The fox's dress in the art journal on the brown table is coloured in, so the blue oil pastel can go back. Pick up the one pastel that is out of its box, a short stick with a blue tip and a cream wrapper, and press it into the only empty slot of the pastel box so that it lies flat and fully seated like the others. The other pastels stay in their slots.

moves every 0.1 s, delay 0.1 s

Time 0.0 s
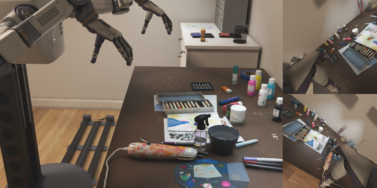C522 R478574506500600500600500492096t515488623i521606624m504606625r487607622l472604602e401560453 L520574620500600500400500508096t515512623i521394624m504394625r487393622l472396602e474553698

hold
B500496497
B500485489
B500471479
B501457469
B502447461
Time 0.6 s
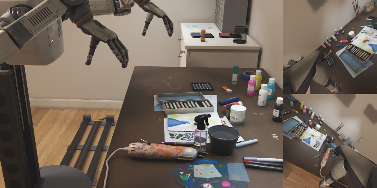C522 R473574495500600499599500488096t515488623i521606624m504606625r487607622l472604602e397561446 L520574607500600499401500512096t515512623i521394624m504394625r487393622l472396602e477553689

B503440456
B505439456
B507442458
B508449462
B508460469
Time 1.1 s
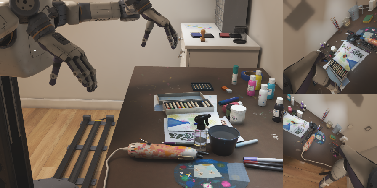C522 R453574445500600500596500471096t515488623i521606624m504606625r487607622l472604602e367560410 L518574547500600501404500529096t515512623i521394624m504394625r487393622l472396602e491553634

B506471477
B503486489
hold
hold
hold
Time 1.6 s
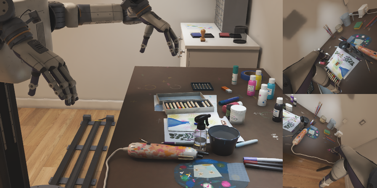C522 R448574435500600500594500467096t515488623i521606624m504606625r487607622l472604602e361560403 L518574534500600500406500533096t515512623i521394624m504394625r487393622l472396602e493553621

hold
hold
hold
hold
hold
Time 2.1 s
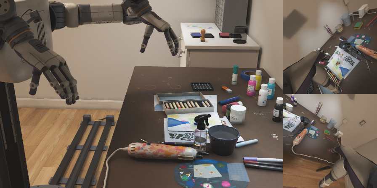C522 R448574435500600500594500467096t515488623i521606624m504606625r487607622l472604602e361560403 L518574534500600500406500533096t515512623i521394624m504394625r487393622l472396602e493553621

Lm500502500
Li498500500m500519499r500511501l500502501
Li496500500m500544485r500542494l502524507
Li495500500m502555462r502563467l506554496
Lm502541456r503551448l507561468
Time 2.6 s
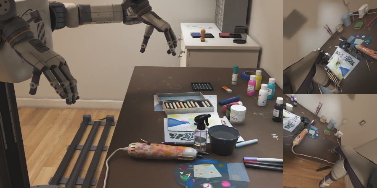C522 R448574435500600500594500467096t515488623i521606624m504606625r487607622l472604602e361560403 L518574534500600500406500533081t515512623i517394624m504439609r488437613l474423609e493553621

Li498500500m502517469l505539455
Ll501510465
Lm500501494l500499484
Lt500499500i500501500m500500496r500499495l500499494
L506502499500497500500t500488501i500511501
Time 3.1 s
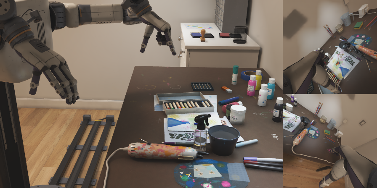C522 R448574435500600500594500467096t515488623i521606624m504606625r487607622l472604602e361560403 L518574534500600500406500533071t515512623i515395624m506456576r490461569l478461561e493553621

L515505498500492500500t500486501i500512501
L524510497500487500500t500487499i500515495
L529514495500483500500t500489493i500514488
L530518495500482500500t500487485i500513483
L529520496500482500500t501489485i501510488
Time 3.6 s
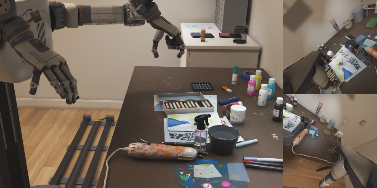C522 R448574435500600500594500467096t515488623i521606624m504606625r487607622l472604602e361560403 L530580532499600500400499510037t515490617i516420613m506456575r490460566l478461560e496555614

L527522496500482499500t501489489i501510494
L526524497500482499500t501490495i501510499
L524525497500482499500i501505500
L523527497500482500500t501491499i501505500e503507479
L520528496500482500500t500499500i500502499m500500499l500500499
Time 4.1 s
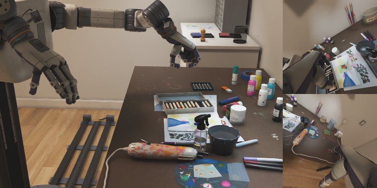C522 R448574435500600500594500467096t515488623i521606624m504606625r487607622l472604602e361560403 L543593530499600500403499477017t517475606i517431608m506456575r490460566l478461560e497560604

L519529497500482499500t500497498i501509496m500500497r500500498l500500498
L517531498500482499500t500499500i500502500m500501500r500500499l501500500
L516532498500482500500t501497500m500500501
L513532498500482500500t500498500i500502501m500500501l501500500
L511533498500482500500t501490497i502510496m500500497r500500498l500500498
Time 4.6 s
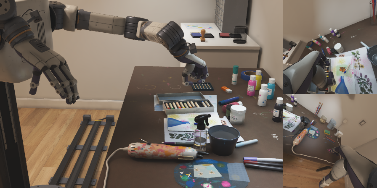C522 R448574435500600500594500467096t515488623i521606624m504606625r487607622l472604602e361560403 L552609529499600500416499446011t517472606i518435607m506457574r490460565l479461560e497567592

L510534499500482499500t500498499i500503499m500500499r499500500l500500499e497512475
L508534499500482499500t500502501i499496501m500500501r500500501l500500501e496511475
L505531499500484500500
L502526499500487500500
L501520500500491500500i500499501
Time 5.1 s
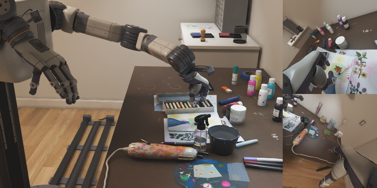C522 R448574435500600500594500467096t515488623i521606624m504606625r487607622l472604602e361560403 L556625529500600500435500424010t517471606i518436607m506457574r490460566l479461560e495572581

L500517500
L500511500
L500506500
L500503500
hold
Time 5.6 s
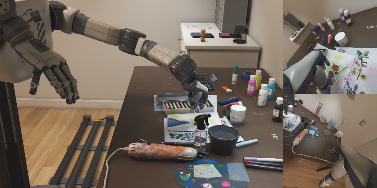C522 R448574435500600500594500467096t515488623i521606624m504606625r487607622l472604602e361560403 L556631528500600500439500421011t517471606i518435608m506457574r490460566l479461560e494576577

hold
L500501500
L500510500
L500521500
L500528500500500499500
L500528499
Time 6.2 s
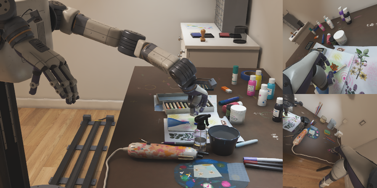C522 R448574435500600500594500467096t515488623i521606624m504606625r487607622l472604602e361560403 L556637529500600500439500421011t517471606i518435608m506457574r490460566l479461560e492579576

L500523500
L501516500500499500500t500495500i500505500
L500511500
L500506499i500505500
Lt500498500i501505500
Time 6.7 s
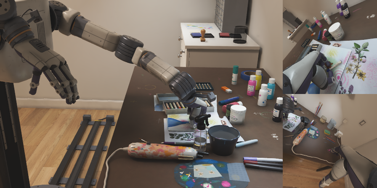C522 R448574435500600500594500467096t515488623i521606624m504606625r487607622l472604602e361560403 L556647528500600500439500420005t517467606i518439608m506457574r490460566l479461560e490583573

L500501500i501505500
Lt500498500i501505500
Lt500497500i500505500
Lt500501500i499500500
Lt500499499i500502499l500500499
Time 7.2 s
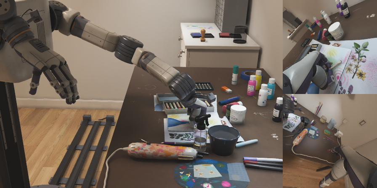C522 R448574435500600500594500467096t515488623i521606624m504606625r487607622l472604602e361560403 L556647528501600500439500420000t517465607i519445608m506457574r490460566l479461560e490583573

Lt501497497i501504497m500500497r500500497l500500498
Lt501494497i501505497l501500497
Lm500500497r500500497
Li501505498m500500497r500500497l501499497
L500500500t500495498m500500497r500500497
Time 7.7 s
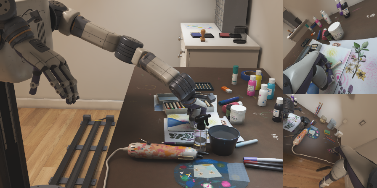C522 R448574435500600500594500467096t515488623i521606624m504606625r487607622l472604602e361560403 L556647528500600500439500420000t518465605i519445607m506457571r490460563l479461557e490583573

L500497500m500500497r500500497l500500498
L500492500t501494498i501506498m500500497r500500497l500500498
L500487500
L500484501500501500500i501506497m500500497r500499498l500499498e506490506
L502479506501506501500
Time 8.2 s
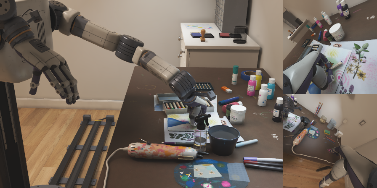C522 R448574435500600500594500467096t515488623i521606624m504606625r487607622l472604602e361560403 L556644528500600500439500420000t518464606i519446608m506456566r491460559l479460553e491582574

L504476513502512502500
L505478522502515502500m500499498r499499498l500499499
L506482529503516502500
L507487533503516503500
L508491533503516503500r500498499l500499499
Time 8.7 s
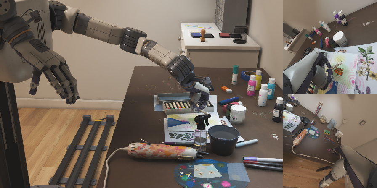C522 R448574435500600500594500467096t515488623i521606624m504606625r487607622l472604602e361560403 L558632539498600504422501437000t518464606i519446608m506456563r490459556l478459552e495575593

L508493535503516502500
L507495535503516502500e497491540
L507498535503516502500e495492538
L508500535503517501500e493493537
L508503535503517501500e491495535
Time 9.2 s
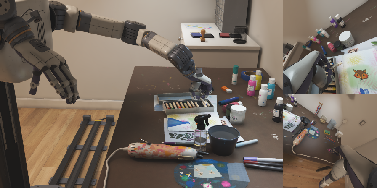C522 R448574435500600500594500467096t515488623i521606624m504606625r487607622l472604602e361560403 L562630558496599511407501463000t518464606i519446608m506455563r490457556l478458551e493572613

L507505535503516501500e491496532
L505510527503513501500
L504512518502510500500
L502512508501506500500
L501511503
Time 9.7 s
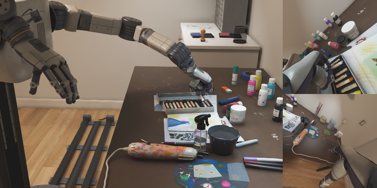C522 R448574435500600500594500467096t515488623i521606624m504606625r487607622l472604602e361561403 L565634572498599517401501487000t518464606i519446608m506455563r490457556l478458551e489571625

L500508500
hold
L500501500
hold
hold
hold
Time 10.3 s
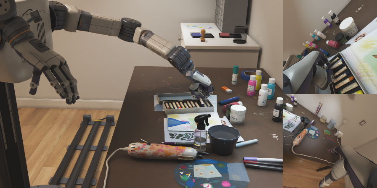C522 R448574435500600500594500467096t515488623i521606624m504606625r487607622l472604602e361561403 L565637572498599517401501487000t518464606i519446608m506455563r490457556l478458551e489572624

L500503501500499500500
L500507501500498500500
L500509501
L500507500
L500505498
L500504497t500496498i500505497
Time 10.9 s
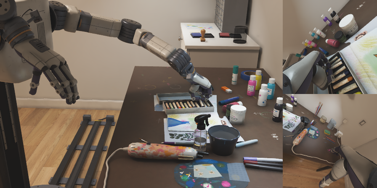C522 R448574435500600500594500467096t515488623i521606624m504606625r487607622l472604602e361561403 L566640573498599517401501485000t518464606i519446608m506455563r490457556l478458551e489574623

Lt500499499i500502499
L500501499t500501500i500499500
Lt500503500i500497500
Lt500505501i500495500
hold
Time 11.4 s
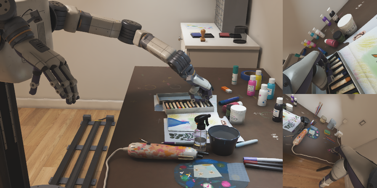C522 R448574435500600500594500467096t515488623i521606624m504606625r487607622l472604602e361561403 L566641572498599517401501485002t517467606i519444608m506456563r490457556l478458551e489574623

Lt500499500i499496500m500501504r500502504l500502503
Lm500502507l500501503
L500499500m500502507r500502507l500501503
L500496500497500499500m500500506l501502504
L500494499494501499500t500495500i501505500m500499505r500501506l501502506
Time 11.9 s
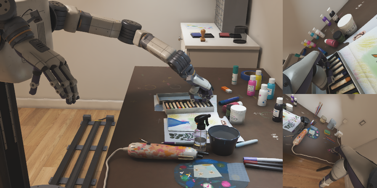C522 R448574435500600500594500467096t515488623i521606624m504606625r487607622l472604602e361561403 L566641572498599517401501486004t517467606i518439608m506458570r490459561l478459554e489574623

L500496496489502499500
L500499495487503499500i501506499
L500500496491502499500i500506499
Li500505500
Lt500499500
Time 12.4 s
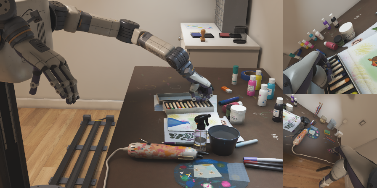C522 R448574435500600500594500467096t515488623i521606624m504606625r487607622l472604602e361561403 L566639569500600500401500489000t517462606i519447608m506457574r490460566l479461560e487575628

Lt500497500
Lt500496500
L500503500t500495500
L500506500t501496497i501506496m500500499r500500499l500500499
L500507500t501498498i501504498m500500497r500500497l501500497
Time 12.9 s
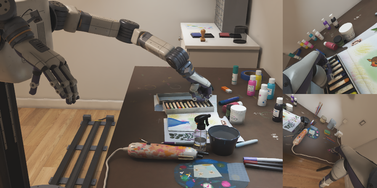C522 R448574435500600500594500467096t515488623i521606624m504606625r487607622l472604602e361561403 L566640569500600500401500489000t517460607i519448609m506457574r490460566l479461560e487575628

L500506500
L500505500t500498499m500500497r500500497l501500497
L500505500m500500497r500499498l500499498e501500498
L500505500t501491495i501509495e501498499
L499505500t502484490i503515490m500499498r500499498l500499499
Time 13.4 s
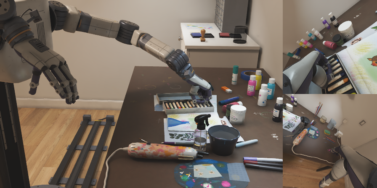C522 R448574435500600500594500467096t515488623i521606624m504606625r487607622l472604602e361561403 L566642569501600500401501488000t518460606i520449607m507457570r490460562l479461556e487576628

Lt503480486i503518486m500500497r500500497l500499498
Li503517487m500500497r500500497
L500503501m500500497r500500497l500499498
L500497501m500499497l500499498
L500489501t504481488i504517488
